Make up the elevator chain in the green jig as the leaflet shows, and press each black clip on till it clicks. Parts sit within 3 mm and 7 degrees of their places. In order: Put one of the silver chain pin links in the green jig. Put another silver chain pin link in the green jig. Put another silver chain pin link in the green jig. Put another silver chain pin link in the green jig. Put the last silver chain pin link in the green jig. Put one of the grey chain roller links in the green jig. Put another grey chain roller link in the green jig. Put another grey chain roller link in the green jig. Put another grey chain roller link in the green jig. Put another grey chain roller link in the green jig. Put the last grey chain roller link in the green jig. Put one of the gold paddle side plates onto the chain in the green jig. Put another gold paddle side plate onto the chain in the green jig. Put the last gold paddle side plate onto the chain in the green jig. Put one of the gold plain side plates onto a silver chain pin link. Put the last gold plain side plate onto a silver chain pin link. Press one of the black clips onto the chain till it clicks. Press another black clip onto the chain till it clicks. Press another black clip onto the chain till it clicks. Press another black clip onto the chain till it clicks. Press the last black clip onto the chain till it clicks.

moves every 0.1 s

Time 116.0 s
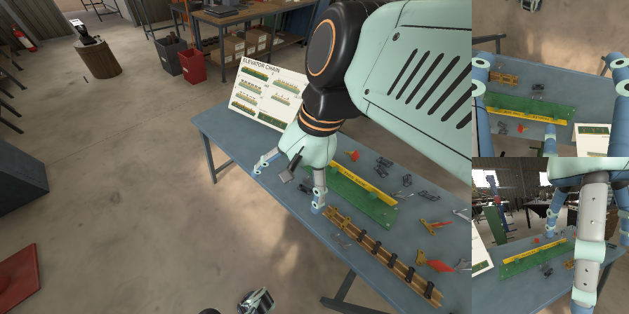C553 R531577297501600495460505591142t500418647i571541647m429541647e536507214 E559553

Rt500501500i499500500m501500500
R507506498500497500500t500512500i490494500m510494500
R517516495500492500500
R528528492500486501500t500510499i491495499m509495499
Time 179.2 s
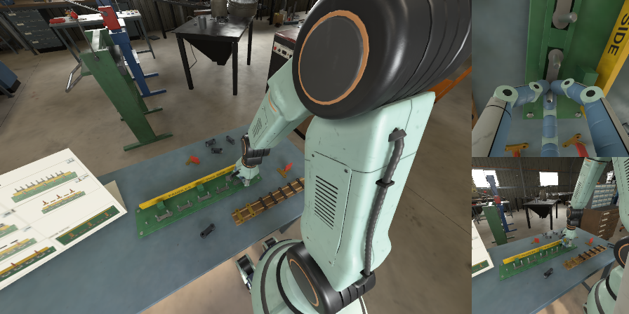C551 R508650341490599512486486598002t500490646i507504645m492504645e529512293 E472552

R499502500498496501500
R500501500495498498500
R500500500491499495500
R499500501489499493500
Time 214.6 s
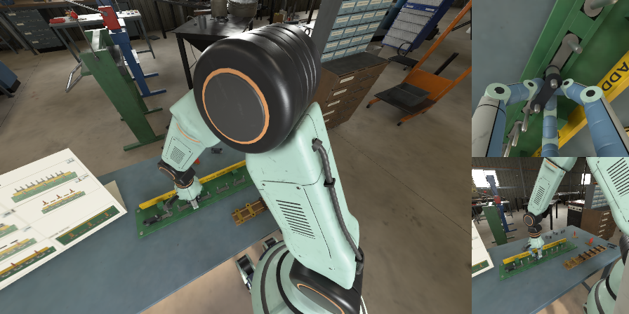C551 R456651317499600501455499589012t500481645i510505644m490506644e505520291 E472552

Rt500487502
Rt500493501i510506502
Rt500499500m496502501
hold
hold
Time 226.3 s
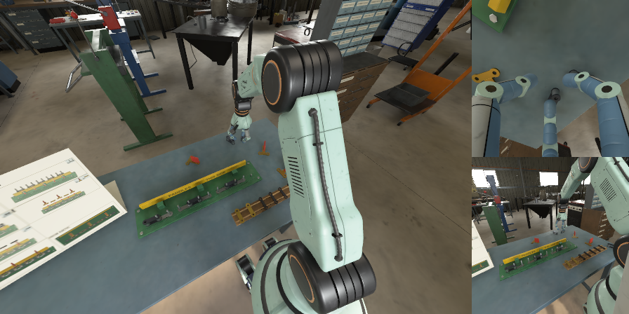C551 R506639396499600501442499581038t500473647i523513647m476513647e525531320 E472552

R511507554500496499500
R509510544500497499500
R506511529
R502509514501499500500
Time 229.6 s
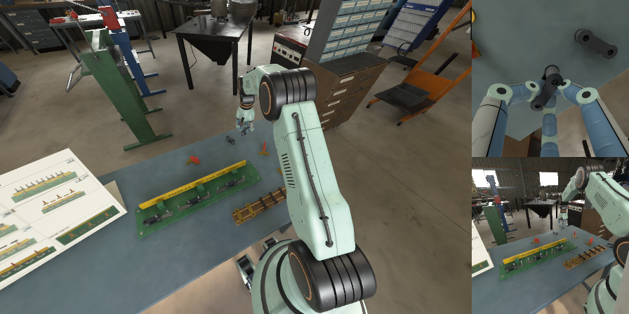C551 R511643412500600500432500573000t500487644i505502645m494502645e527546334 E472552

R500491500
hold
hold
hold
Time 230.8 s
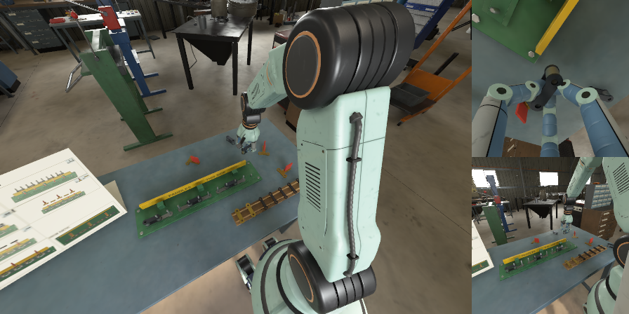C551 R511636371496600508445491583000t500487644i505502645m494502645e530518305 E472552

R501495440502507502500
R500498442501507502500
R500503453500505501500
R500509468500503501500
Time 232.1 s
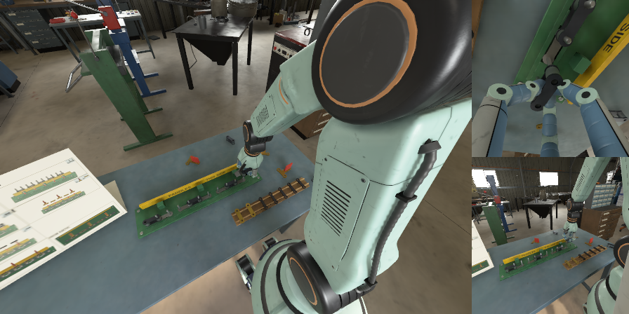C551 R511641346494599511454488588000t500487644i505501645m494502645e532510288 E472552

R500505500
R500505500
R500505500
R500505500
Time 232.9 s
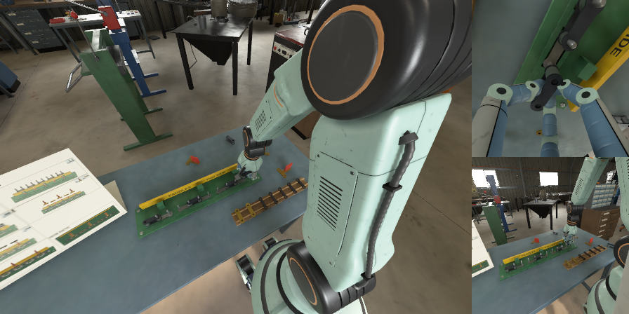C551 R511646346494599511454487588000t500487644i505501645m494502645e531511292 E472552

R500504500
R500504500
R500505500
R500506500
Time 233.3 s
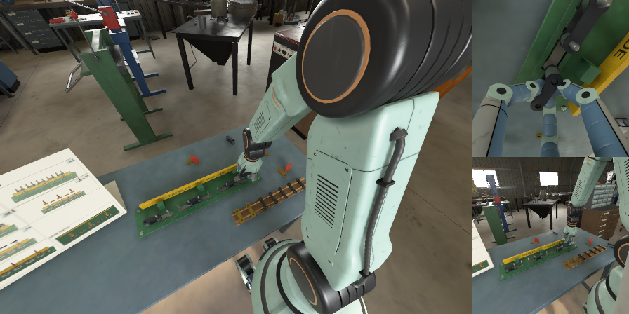C551 R511648346494599512454487588000t500487644i505501645m494502645e530512294 E472552

R500505500
R500505500
R500505500
R500504500t500509496i484492489m516492490
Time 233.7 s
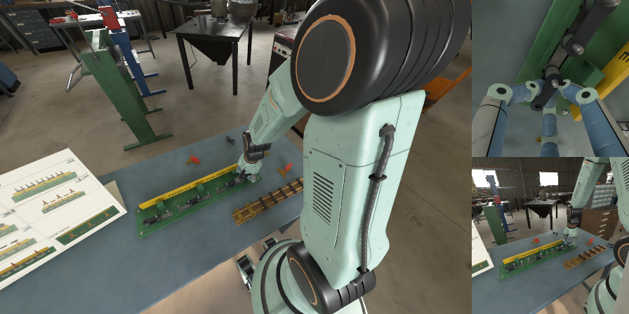C551 R511650346494599512454487588000t500487644i505501645m494502645e529513296 E472552

Rt500500499i498500496m503500496
Rt500490502i513509501m488508501
Rt500487502i518511501m483511501
Rt500486503i517510502m484509502
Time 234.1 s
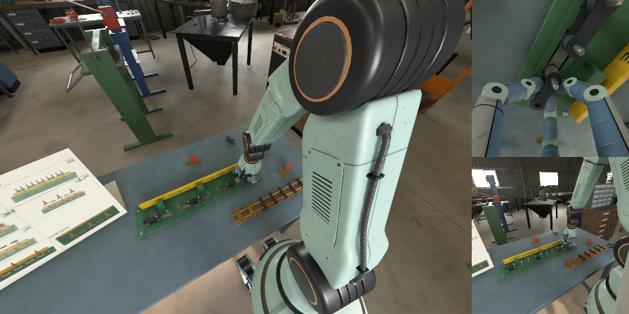C551 R511651346494599512454487588020t500479646i514508646m486508645e529513296 E472552

Rt500493501i510506501
Rt500498501
Rt500501500
hold
hold
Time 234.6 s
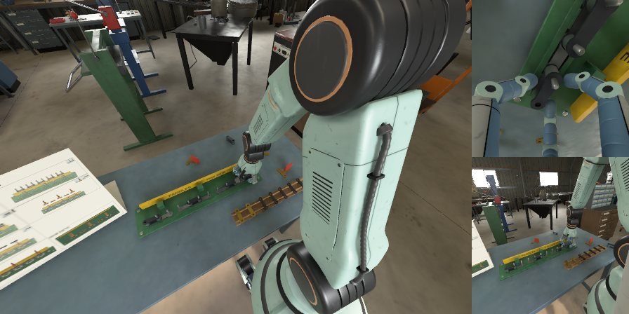C551 R511651346494599512454487588038t500473647i524514647m477513646e529513296 E472552

R500490500
R500480500
R499474502500497499500
R497473508500491499500
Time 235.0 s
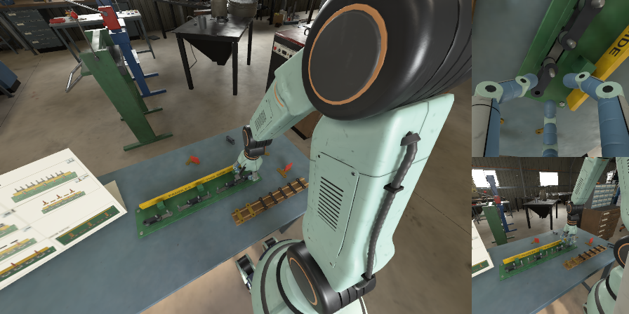C551 R511643346494599512452487587038t500473647i524514647m476513646e531511290 E472552

R492481522499482498500
R487488535499473496500
R484495541500466495500
R484499542500462495500
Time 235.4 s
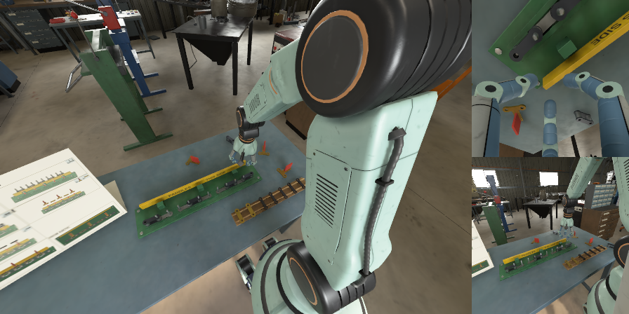C551 R506637359495600509422491562038t500473647i524514647m476513646e530513295 E472552

R484501540500461496500
R485502539500460496500
R485502539499460497500
R485503539499461497500
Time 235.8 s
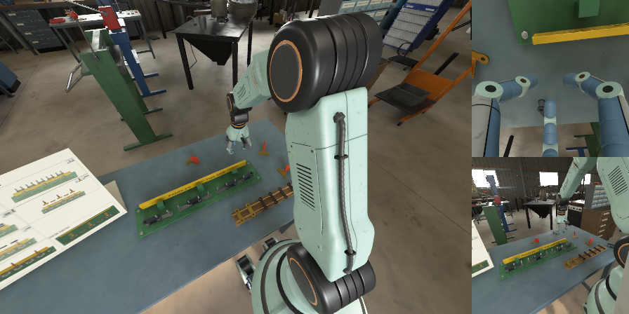C551 R500638377497600504400497507038t500473647i524514647m476513646e525522309 E472552

R485503540499461497500
R484504541499461498500
R484507541499463499500
R485510539500468499500
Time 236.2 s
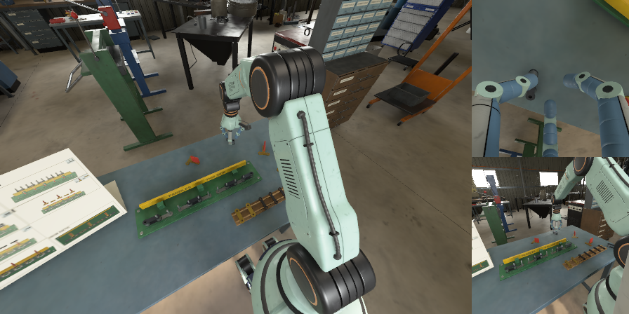C551 R493640395499600500413499451038t500473647i524514647m476513646e520535323 E472552

R490511527500478499500
R495509512500488500500
R498505504
R500502501501499500500
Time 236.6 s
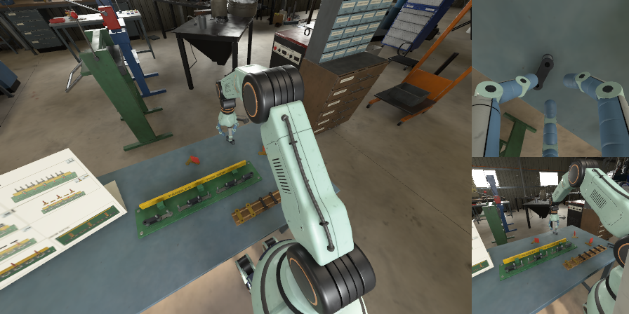C551 R490643402500600499426499433038t500473647i524514647m476513646e517543329 E472552

hold
hold
R501505503500496500500
R503511505500493500500
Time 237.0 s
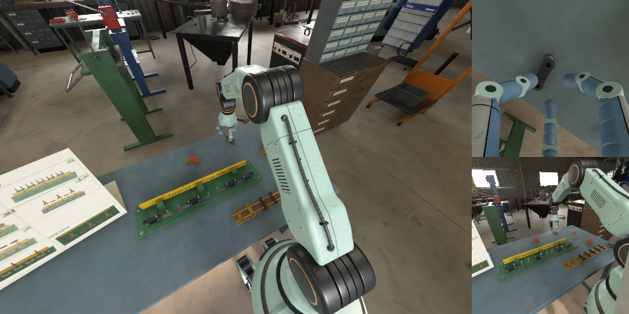C551 R490644402500600500427500432038t500473647i524514647m476513646e517544329 E472552

R503518504
R501520502t500505500i496497500m504498500
R500517500500499500500
R500511500t500505500i496497500m504498500
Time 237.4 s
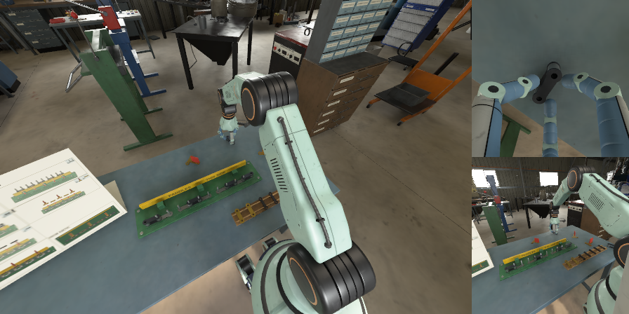C551 R491652404500600500431500427032t500477647i521512647m479512647e517548332 E472552

Rt500505500i495498500m504498500
R500502500t500505500i495498500m504498500
Rt500505500i495498500m504498500
Rt500505500i495497500m504498500
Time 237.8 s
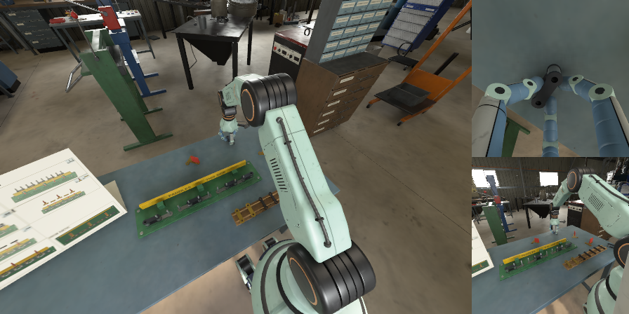C551 R491654404500600500431500427021t500482647i516510647m483510647e517549332 E472552

Rt500500499i496497500m504497500
Ri495497500m504497500
Rt500499500i495496500m504497500
Ri495497500m505497500
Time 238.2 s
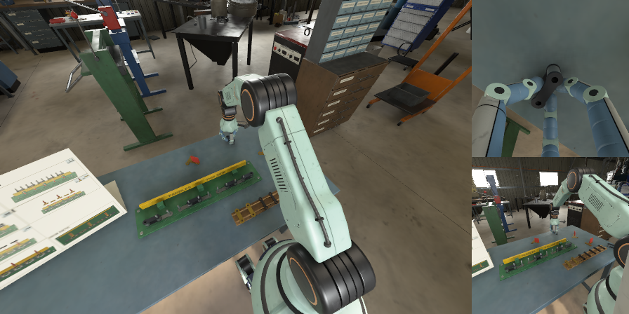C551 R491654404500600500431500427014t500482647i511507647m488507647e517549332 E472552

Ri495496500m505497500
Ri495496500m505497500
Rt500500499i495497499m505497499
R500499500t500503499i497498498m502499499
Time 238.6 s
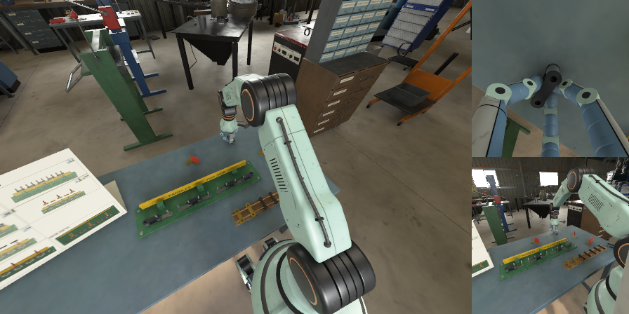C551 R491654404500600500431500427008t500481647i507504648m492505647e517549332 E472552

R500494500t500509496i491494493m508495494
R500488500t500515494i484491488m516491489
R500480499t500517491i479488484m520489485
R500474500i480490486m519490487
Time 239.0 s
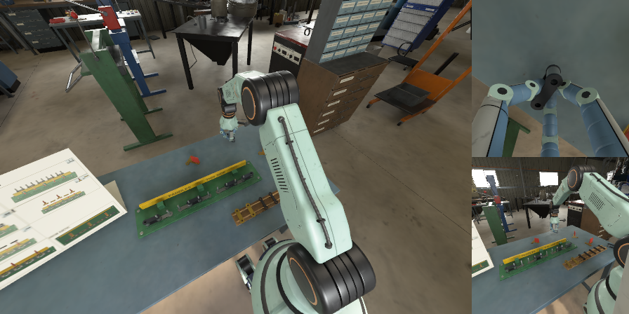C551 R491649404500600500431500427001t500486645i505501645m494502645e517546331 E472552

R500476500t500514493
R500483500i481491487
R500491500
hold
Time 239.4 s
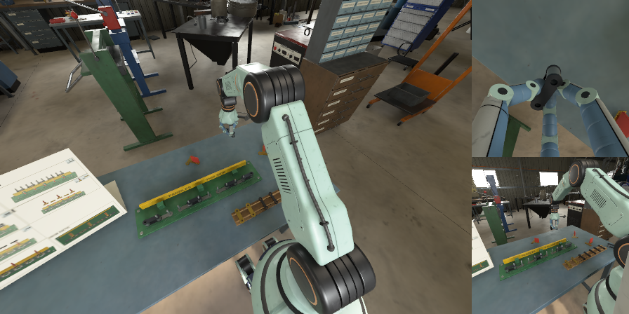C551 R491641404500600500431500427000t500486645i504501645m494502645e518543329 E472552

hold
R497499486500496500500
R494497469500490500500
R492494454500483501500
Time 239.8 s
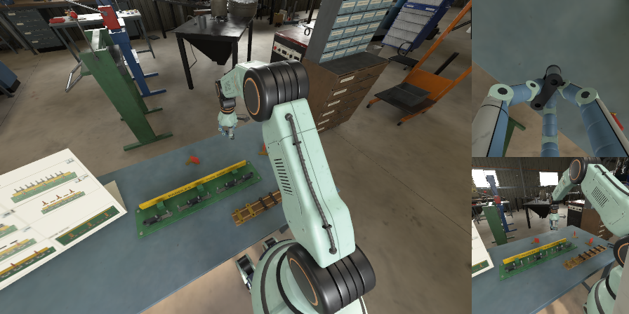C552 R490641397500600500437500423000t500486645i504501645m494502645e518538324 E472552

R491494444499478501500
R490494439499474501500
R490495439499472501500
R490495440499470501500
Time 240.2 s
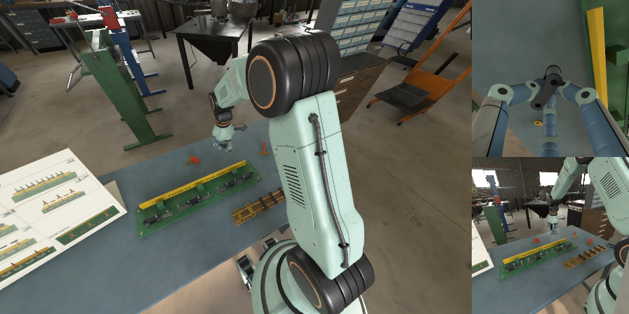C551 R485638371498600499470499404000t500486645i504501645m494502645e518524309 E472552

R490494441499470501500
R490494440499470501500
R489494440499471501500
R489496440499473501500
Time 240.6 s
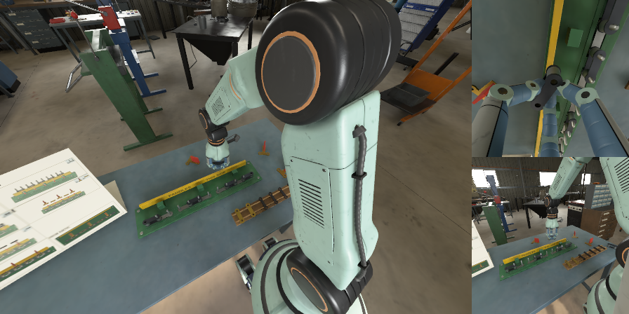C551 R481636345498600498516498401000t500486645i504501645m494502645e521515294 E472552

R490498443499476501500
R492503454499481501500
R494509467499487501500
R496512483499493501500
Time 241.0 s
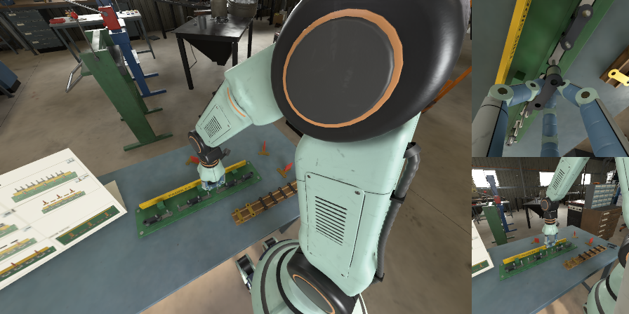C551 R477637324497600497544498410000t500486645i504501645m494502645e523511286 E472552

R498510495
R500506499
R500502500499500500500
hold
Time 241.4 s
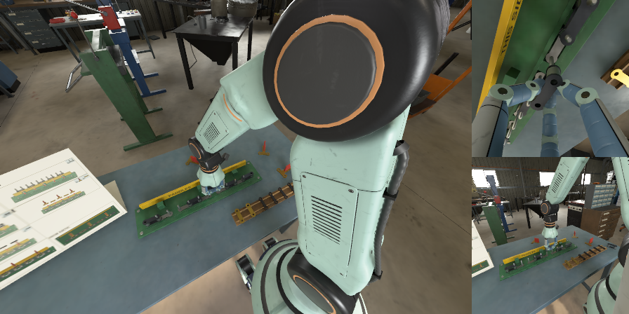C551 R477640323497600496546498411000t500486645i504501645m494502645e521512287 E472552

hold
R500500501
R500501502
R499503502501501500500
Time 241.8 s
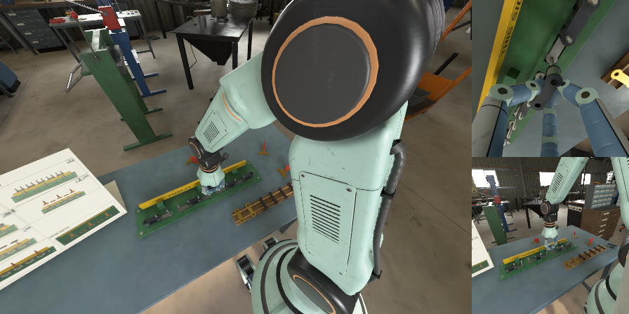C551 R477641323497600495546497411000t500486645i504501645m494502645e521512288 E472552

R499504501
R500505500
R500505500
R500505500
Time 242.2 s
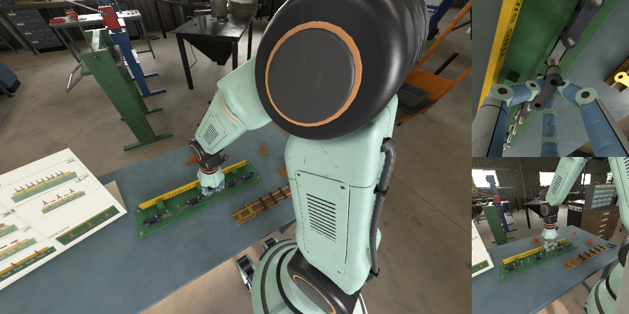C551 R477643323497600496545498411000t500486645i504501645m494502645e520513289 E472552

R500505500
R500505500
R500505500
R500505500
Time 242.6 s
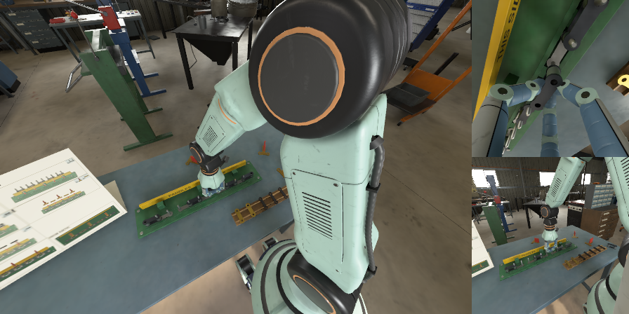C551 R477645323497600496545498411000t500486645i504501645m494502645e518514290 E472552

R500505500
R500505500
R500505500
R500505500
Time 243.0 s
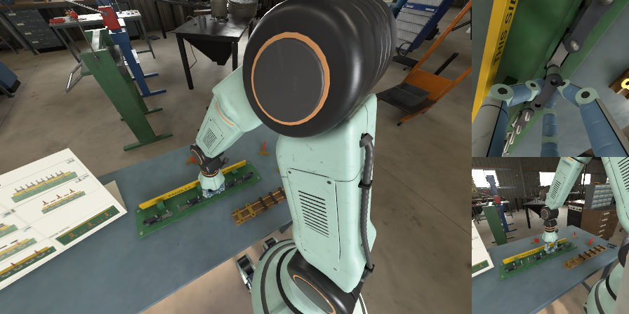C551 R477648323497600496545498411000t500486645i504501645m494502645e517515291 E472552

R500505500
R500505500
R500505500
R500505500t500513493i482491487m518491488
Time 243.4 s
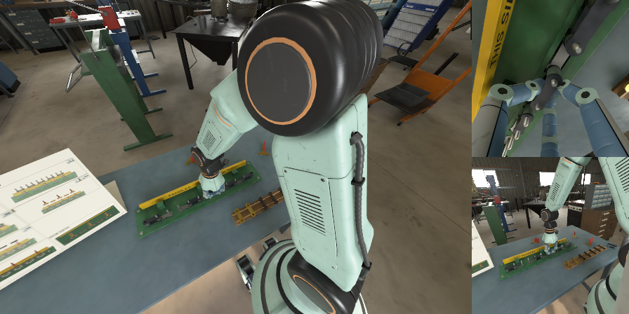C551 R476650323497600496545498411000t500486645i504501645m494502645e516516293 E472552

Rt500507495i490496492m510496492
Rt500496499i506505499m495504499
Rt500488501i518512501m484511501
Rt500487502i519512502m483510502
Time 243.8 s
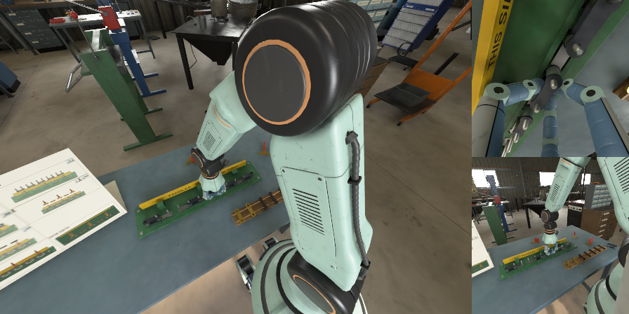C551 R476651323497600496545498411012t500481645i510505644m490506644e515516293 E472552

Rt500489502i514508502m487508502
Rt500496501
Rt500500501
Rt500501500
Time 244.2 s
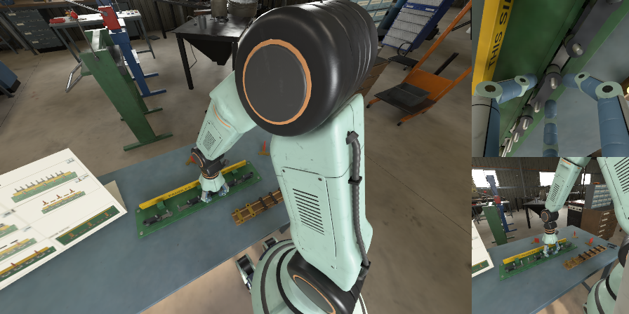C551 R476651323497600496545498411038t500472647i523513646m477514646e515516293 E472552

hold
hold
R500491500
R500481500
R501473500
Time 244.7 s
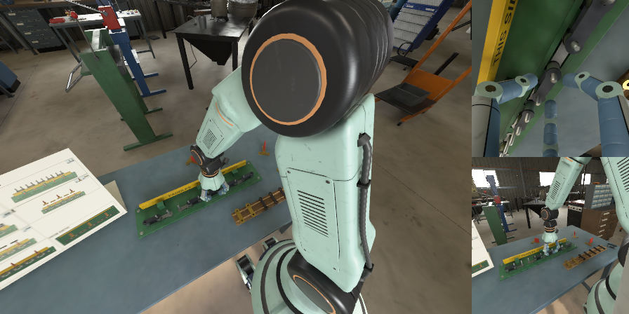C551 R477648323497600496545498411038t500473647i524513646m477514646e518514291 E472552

R500470500
R500476500
R500485500
R500493500
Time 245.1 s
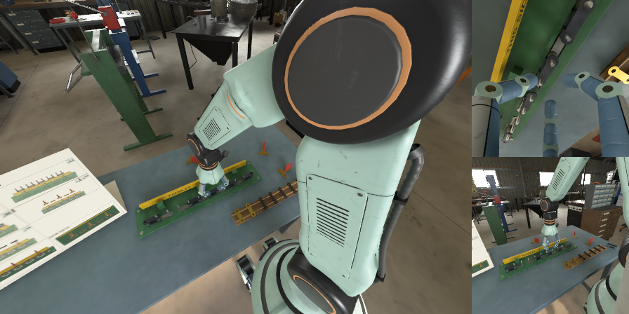C551 R477636323497600497545498411038t500473647i524513646m477514646e523511285 E472552

R500498500
hold
R500500500
B499500500
B491500500
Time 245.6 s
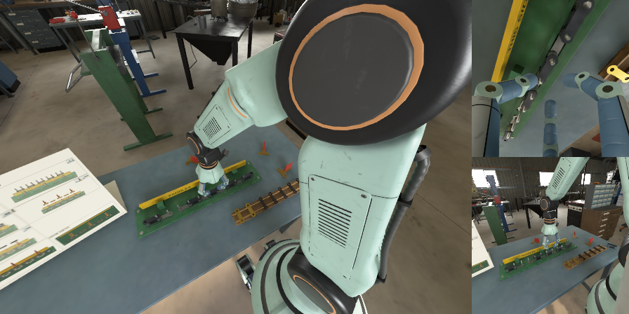C552 R477636323497600496545498411038t500473647i524513646m477514646e523510285 E472552

B476499500
B461498500
B451498500
B450498501
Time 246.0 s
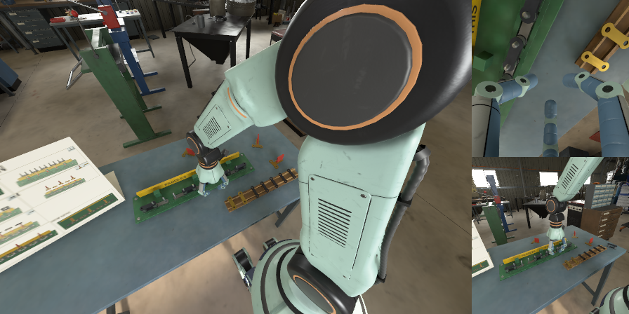C551 R476636324497600496545498411038t500473647i524513646m477514646e522510288 E472552

B458498501
B472498500
B489499500
hold
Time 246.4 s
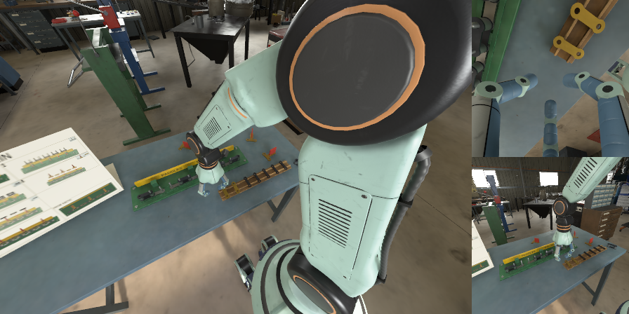C551 R476635324497600497545499411038t500473647i524513646m477514646e523510285 E472552

hold
hold
hold
hold
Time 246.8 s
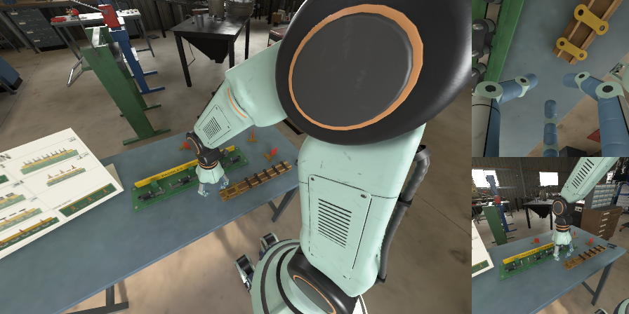C551 R477636323497600496545498411038t500473647i524513646m477514646e523510285 E472552

hold
hold
R513500505500503500500
R528501511500507500500
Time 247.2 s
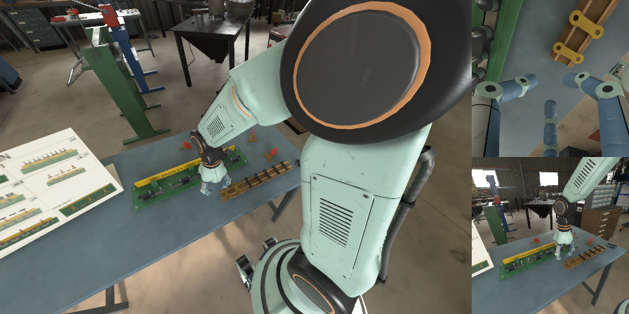C551 R481636325497600496542498409038t500473647i524513646m477514646e525510285 E472552

R542502517500511499500
R550502521500515499500
R554502522500517499500
R555502522500519498500
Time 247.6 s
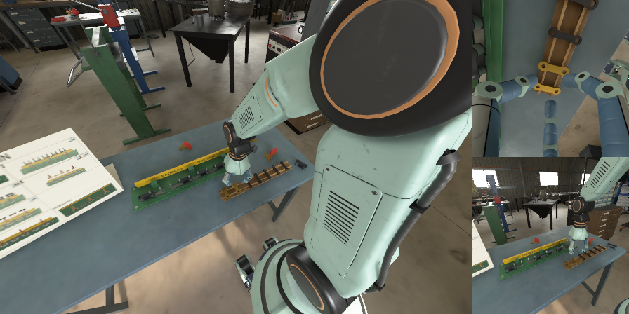C551 R502637334496600497520497402038t500473647i524513646m477514646e531509285 E472552

R555501522501520498500
R555502522501521498500
R556502522500522497500
R556502523500522497500
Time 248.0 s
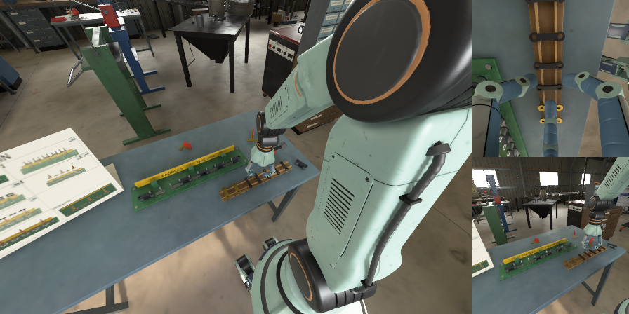C551 R527637343498600497488497401038t500473647i524513646m477514646e535509287 E472552

R556502523501522498500
R555502523501521498500
R556502523501521498500
R555502522501520498500
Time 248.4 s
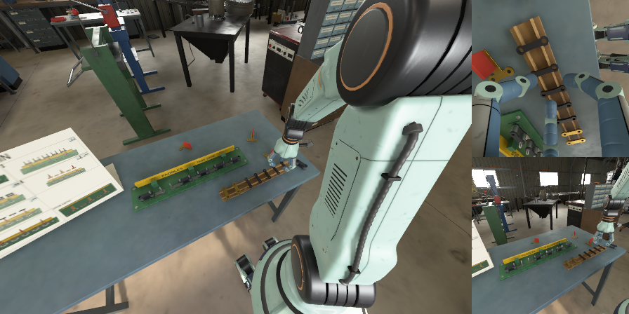C551 R551638353498600499457498410038t500473647i524513646m477514646e541511294 E472552

R556503523500519498500
R554504522500518498500
R549507520501515499500
R539509516501511499500
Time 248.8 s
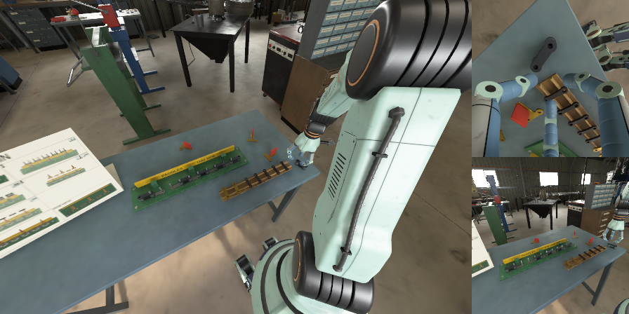C551 R571640361499600499438499422038t500473647i524513646m477514646e549516304 E472552

R524510510501508498500
R511509505
R504506502500501499500
hold
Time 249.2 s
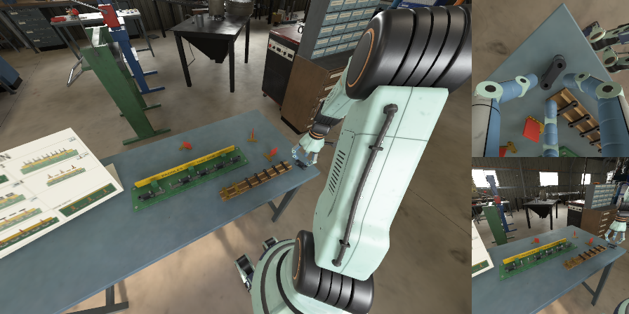C551 R578644364500600500432500426038t500473647i524513646m477514646e553519308 E472552

hold
hold
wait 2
R499505496500502500500
R499511492
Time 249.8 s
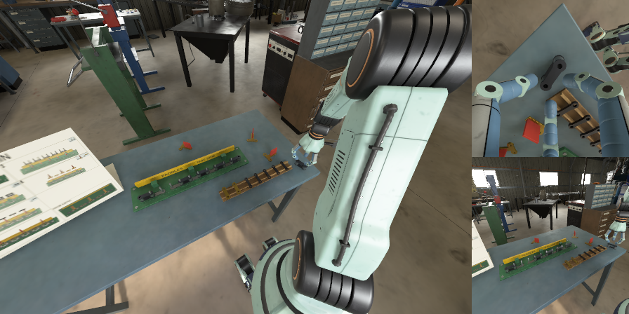C551 R578645363500600500431500427038t500473647i524513646m477514646e553519309 E472552

R500517494500502500500
R500520498t500506500i496498500m503498500
R500517499
R500511500t500506500i496498500m503498500
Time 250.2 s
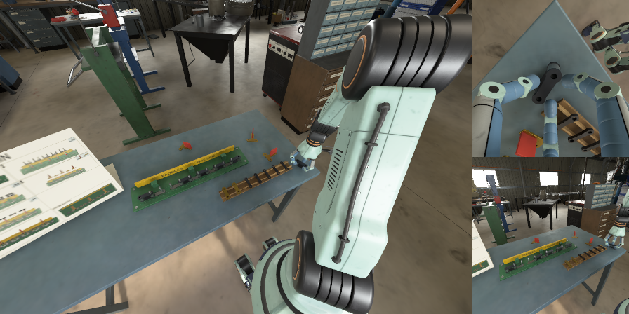C551 R578652362500600500430500428032t500477647i521512646m478513646e554522312 E472552

R500506500t500506500i496498500m504498500
Rt500506500i496498500m504498500
Rt500506500i496498500m504498500
Rt500506499i496498500m504497500
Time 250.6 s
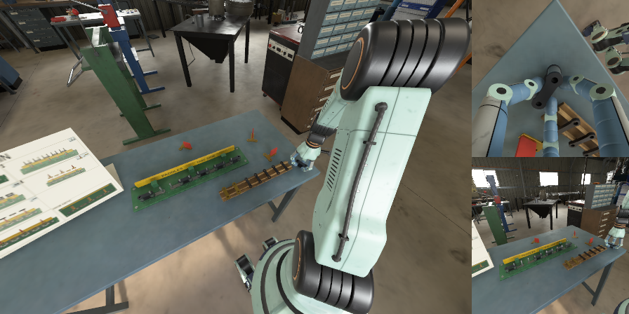C551 R578654362500600500430500428022t500483647i517510647m483511646e555522313 E472552

Rt500500499i496497500m504497500
Ri496497500m504497500
Ri496497500m504497500
Ri495497500m504497500
